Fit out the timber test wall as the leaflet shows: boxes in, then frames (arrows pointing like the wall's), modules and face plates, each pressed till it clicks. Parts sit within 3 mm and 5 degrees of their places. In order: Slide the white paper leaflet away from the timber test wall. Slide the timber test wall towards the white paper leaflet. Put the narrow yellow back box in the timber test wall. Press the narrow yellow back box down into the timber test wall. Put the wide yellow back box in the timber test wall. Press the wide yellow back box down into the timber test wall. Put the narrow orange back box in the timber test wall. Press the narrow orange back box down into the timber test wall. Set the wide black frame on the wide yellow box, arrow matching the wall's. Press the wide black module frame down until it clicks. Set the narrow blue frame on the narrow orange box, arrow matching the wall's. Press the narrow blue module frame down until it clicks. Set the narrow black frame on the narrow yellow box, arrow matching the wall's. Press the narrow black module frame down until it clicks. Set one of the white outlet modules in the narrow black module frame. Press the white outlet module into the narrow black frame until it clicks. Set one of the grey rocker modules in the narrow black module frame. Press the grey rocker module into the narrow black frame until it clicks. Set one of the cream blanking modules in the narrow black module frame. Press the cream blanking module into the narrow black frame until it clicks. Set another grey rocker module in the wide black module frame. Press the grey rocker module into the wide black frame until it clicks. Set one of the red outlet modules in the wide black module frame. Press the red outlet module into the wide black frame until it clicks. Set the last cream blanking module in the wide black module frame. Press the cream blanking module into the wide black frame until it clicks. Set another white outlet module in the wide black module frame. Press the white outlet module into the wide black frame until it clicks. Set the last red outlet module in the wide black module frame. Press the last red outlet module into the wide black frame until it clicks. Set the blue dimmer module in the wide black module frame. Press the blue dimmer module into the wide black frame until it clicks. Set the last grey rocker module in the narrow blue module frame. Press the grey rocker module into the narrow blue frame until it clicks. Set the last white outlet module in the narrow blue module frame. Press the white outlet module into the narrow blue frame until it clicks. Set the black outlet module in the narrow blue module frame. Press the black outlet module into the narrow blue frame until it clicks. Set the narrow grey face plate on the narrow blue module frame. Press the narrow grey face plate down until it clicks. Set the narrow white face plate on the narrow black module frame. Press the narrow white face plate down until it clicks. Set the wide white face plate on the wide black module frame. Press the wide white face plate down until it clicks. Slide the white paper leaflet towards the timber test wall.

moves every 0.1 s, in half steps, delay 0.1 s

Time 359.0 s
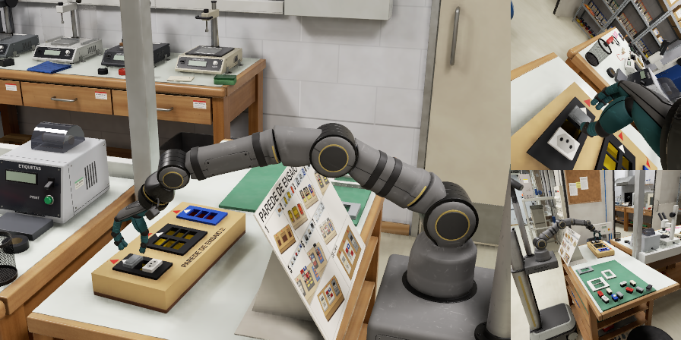C522 R433670570500600500408500540036t513515604i518564605m504564605e536611559

B500456500
B500446500
B500438500
B500433500
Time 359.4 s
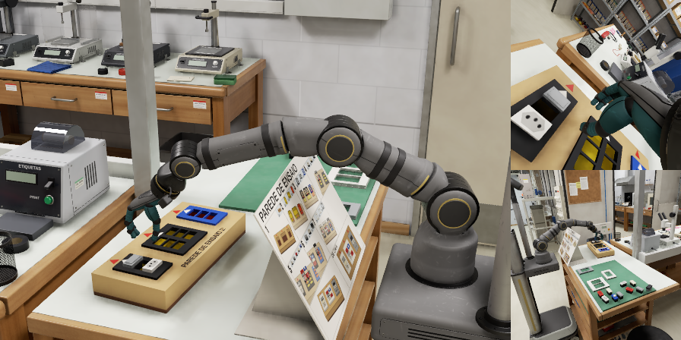C522 R439669588500600500408500540036t513515604i518564605m504564605e543611578

B500429500
B500426500
B500426500
B500428500
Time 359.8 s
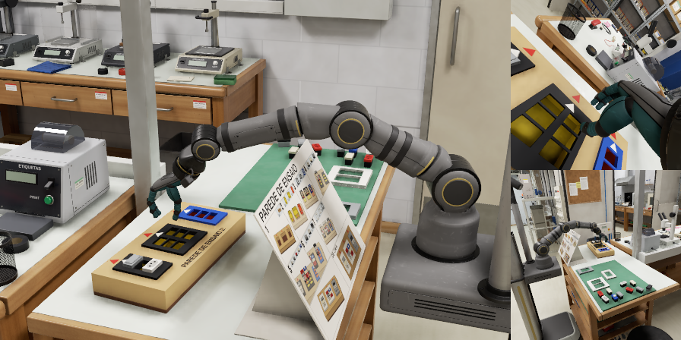C522 R448670615500600500408500540036t513515604i518564605m504564605e552611605

B500432500
B500438500
B500446500
B500456500
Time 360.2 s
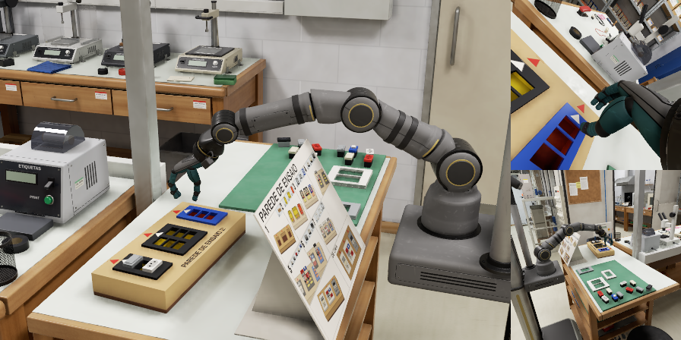C522 R457669640500600500408500540036t513515604i518564605m504564605e560611629

B500466500
B500478500
B500489500
hold
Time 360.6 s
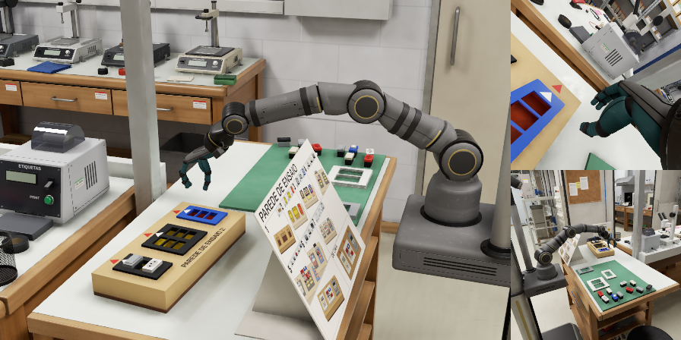C522 R461669652500600500408500540036t513515604i518564605m504564605e564611638

hold
hold
hold
R514500521
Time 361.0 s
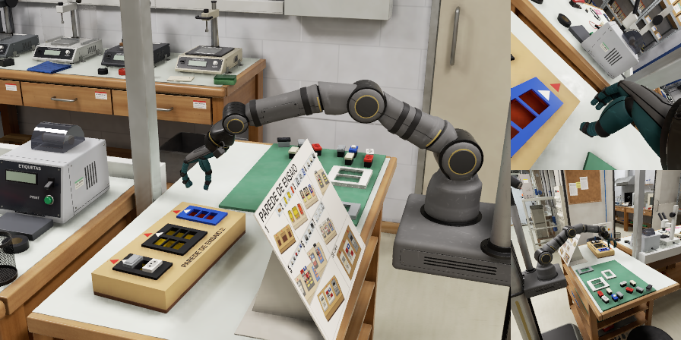C522 R461670651500600500408500540036t513515604i518564605m504564605e564611638

R527502543
R549504579
R566506606500498500500
R580508630
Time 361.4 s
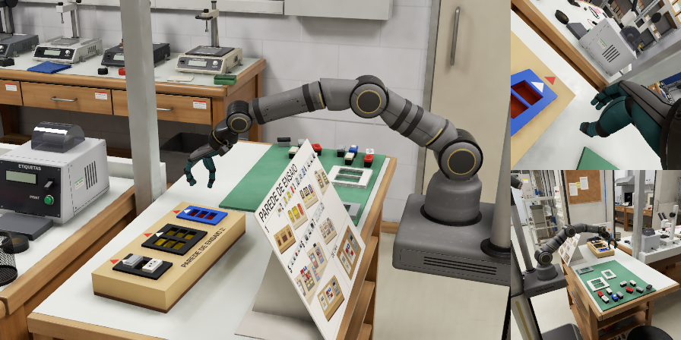C522 R466670659500600500408500540036t513515604i518564605m504564605e568605642

R588510639500496500500
R591512644
R591512644500496500500
R590512646
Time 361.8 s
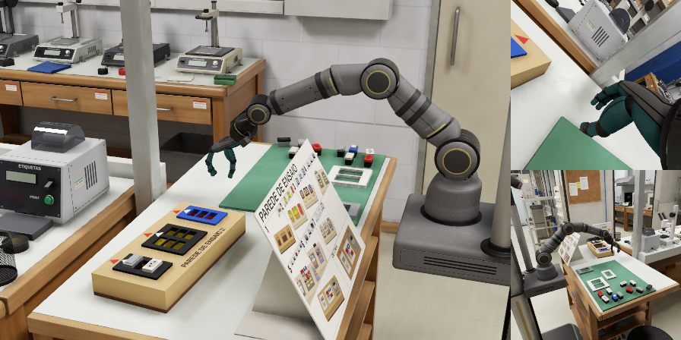C522 R478672678500600500408500538036t513515604i518564605m504564605e575599651

R591510647500496500500
R591510647498496499500
R591510647498496499500
R591512647498496499500
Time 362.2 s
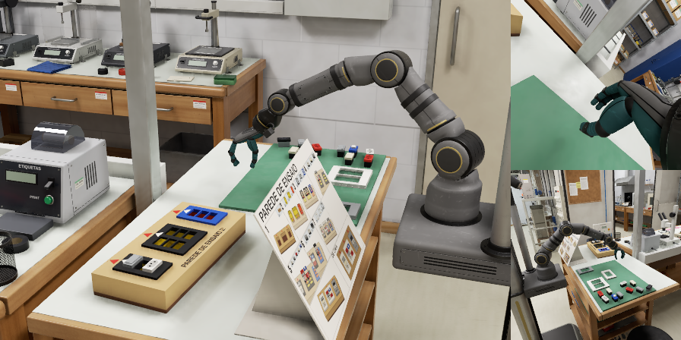C522 R492674701500600500407500536036t513515604i518564605m504564605e584597663

R590512646500496500500
R590510646500496500500
R590512646500496500500
R590512646
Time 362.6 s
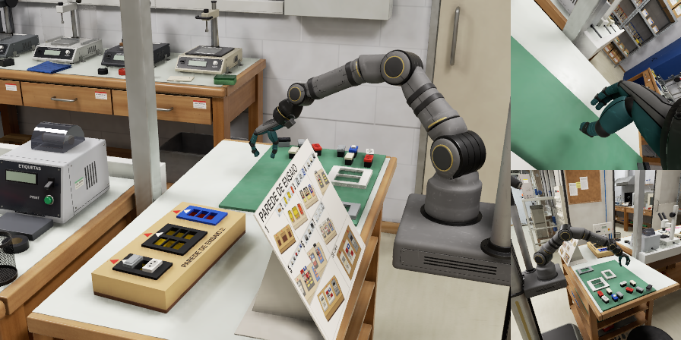C522 R509676727500600500406500534036t513515604i518564605m504564605e595603679

R590512643500498500500
R580510627500498500500
R568510607
R550508577
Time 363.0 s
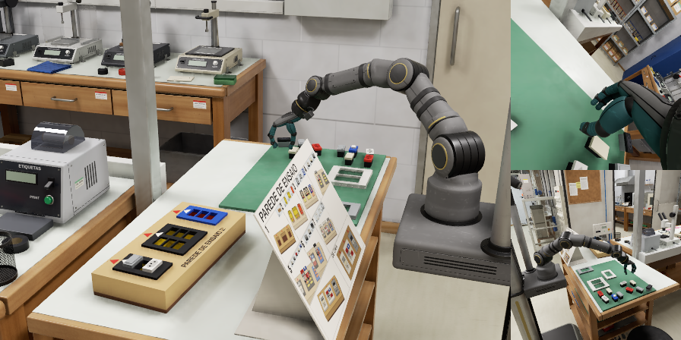C522 R523677750500600499405500532036t513515604i518564605m504564605e600612688

R534508553
R520506532
R510506519
hold
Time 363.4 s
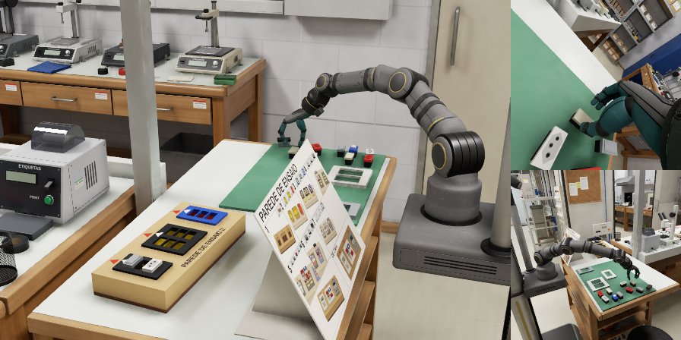C522 R529679758500600499405500532036t513515604i518564605m504564605e600617691

R502502504
hold
hold
hold
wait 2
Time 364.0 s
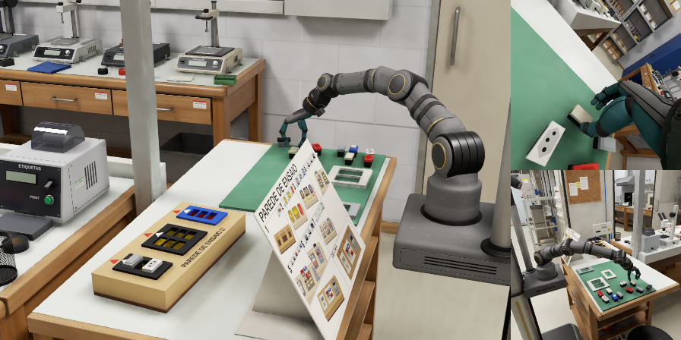C522 R530679759500600499405500532036t513515604i518564605m504564605e600618692

R498498499
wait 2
R498508496
R498516496503500500500
R498526496
R500530497
R500528500
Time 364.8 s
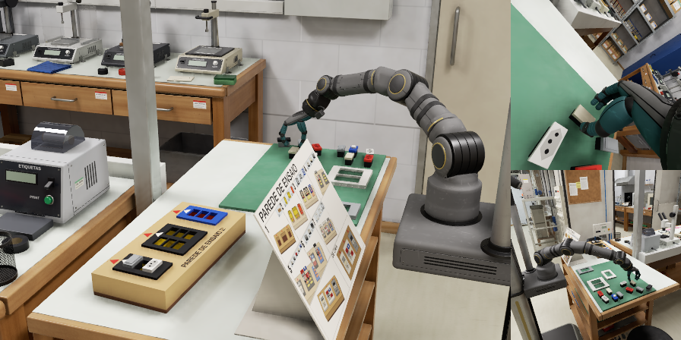C522 R529681759500600500405500532036t513515604i518564605m504564605e600618691

R500522500t500502500i500497500m500497500
R500514500t500508500i500492500m500491500
R498508499t500501500i500498500m500499500
Rt500506499i500497499m500498499
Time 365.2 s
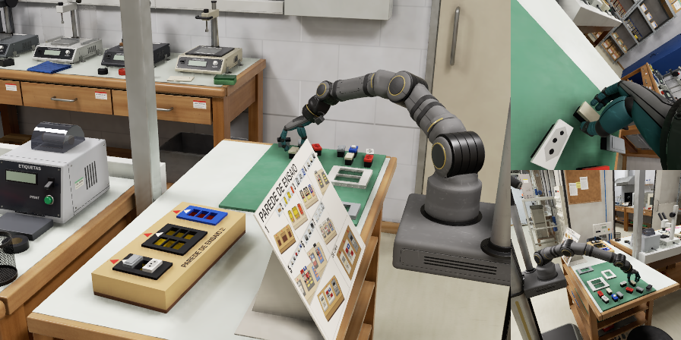C522 R529685759500600501405500532031t513517604i518561605m504561605e600619692

Rt500503500i500496500m500496500
R500500500
Rt500503500i500496500m500495500
Rt500499500i500499500m500499500
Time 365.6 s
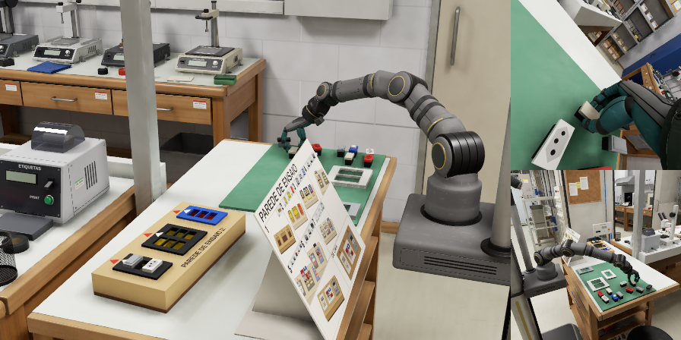C522 R529686759500600501405500532022t513521604i518556605m504556606e600619692

Rt500504499i500498499m500499499
Rt500508498i500495499m500498499
R500498500t501511497i500494498
R500490500t501510498m500497499
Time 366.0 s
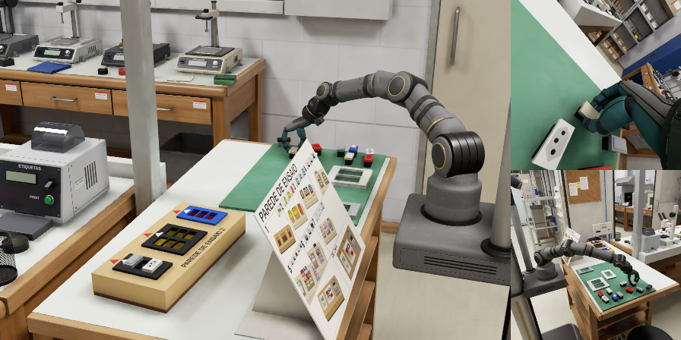C522 R529686759500600501405500532020t513523604i518555605m504555605e600619692

R500478500i499494498m500496499
R498460499
R498444499
R498440499
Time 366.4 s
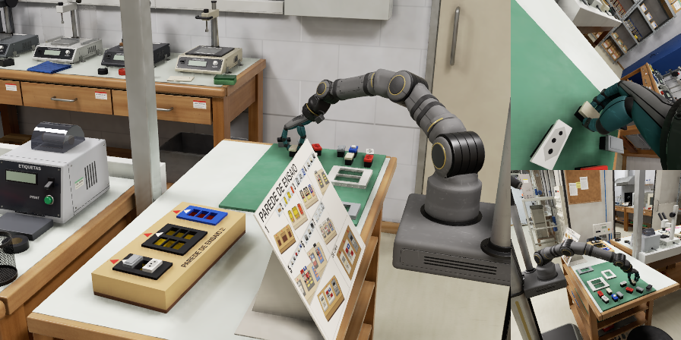C522 R529683759500600501405500532019t513523604i518555605m504555605e601618692

R500446500
R500464500
hold
hold
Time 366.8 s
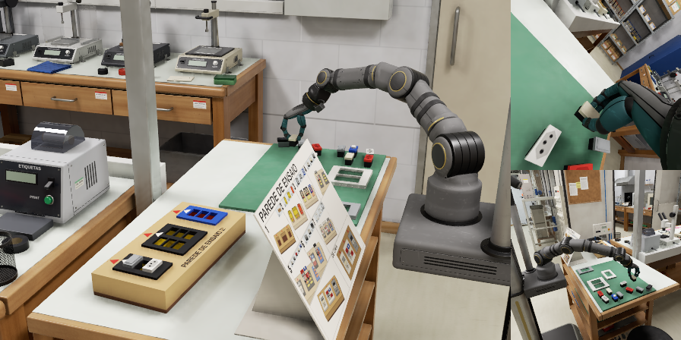C522 R529674759500600501405500532019t513523604i517555605m504555605e600615690

hold
hold
B500502500
B500510500
B500523500
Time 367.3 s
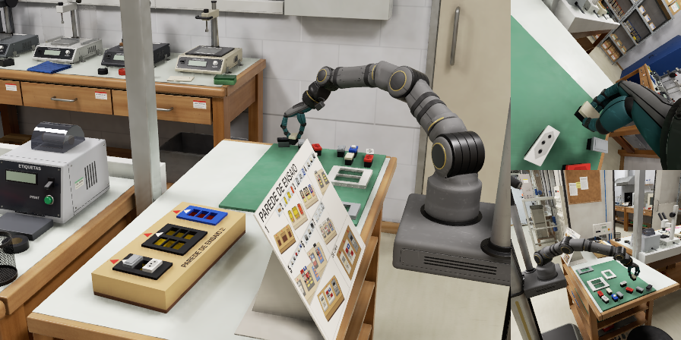C522 R529674759500600501405500532019t513523604i517555605m504555605e600615689

B501536500
B501547500
B501556500
B501564500
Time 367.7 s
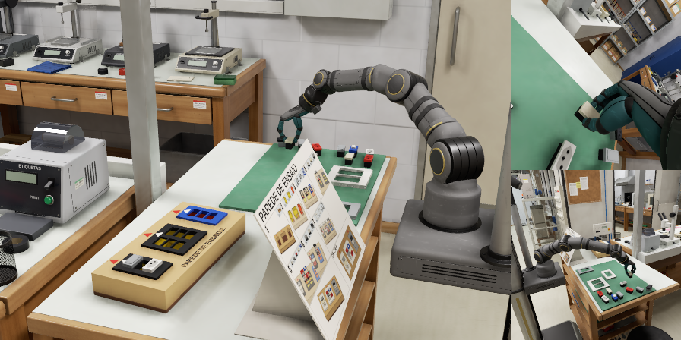C522 R524674745500600501405500532019t513523604i517555605m504555605e594615673

B501569500
B501572500
B501572500
B501570500
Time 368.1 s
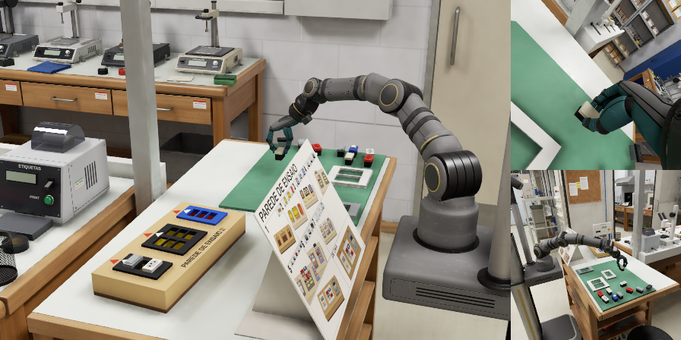C522 R515674719500600501405500532019t513523604i517555605m504555605e585615647

B501565500
B501559500
Rt500510498 B501550501
B501539501
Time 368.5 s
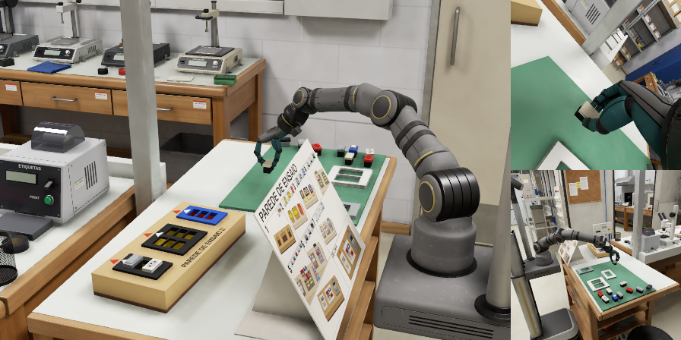C522 R507674697500600501405500532019t513523604i517555605m504555605e578615629

B501526500
B500514500
hold
hold
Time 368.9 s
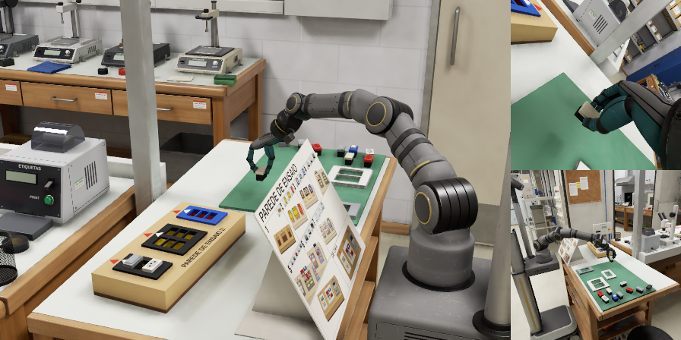C522 R503674686500600501405500532019t513523604i517555605m504555605e574615618

hold
hold
hold
R491496480
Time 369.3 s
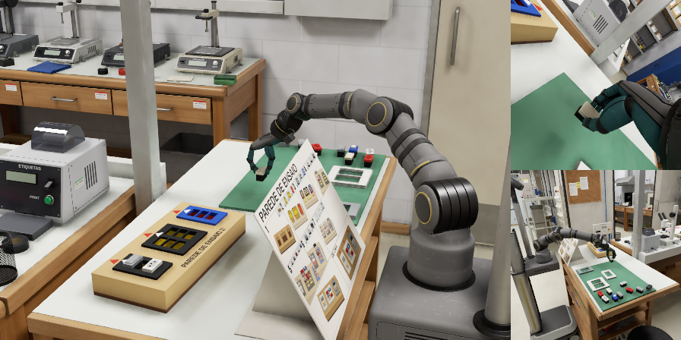C522 R503674686500600501405500532019t513523604i517555605m504555605e574615618

R477494458
R458490422
R442486393500502500500
R430484368
